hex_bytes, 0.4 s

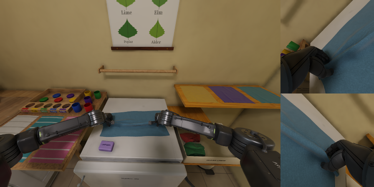R 118 541 424, 0 100 5, 0 -5 100, 32, tips 13 23 104, 17 66 107, 3 69 106, -10 77 103, -23 77 91. L -212 541 423, 0 100 4, 0 4 -100, 35, tips 13 -23 104, 18 -68 106, 3 -72 106, -11 -78 102, -23 -78 90. Base. Head 0 34. Camera 664, 0 56 83, 100 0 0

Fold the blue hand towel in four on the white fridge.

7FF8058048008008000B680777A7DE8008087F78008387F380080080080280D7FB8047F780C80F80580000C80C8B37D18007E68047FF7FE800800800800800800800800800800800800
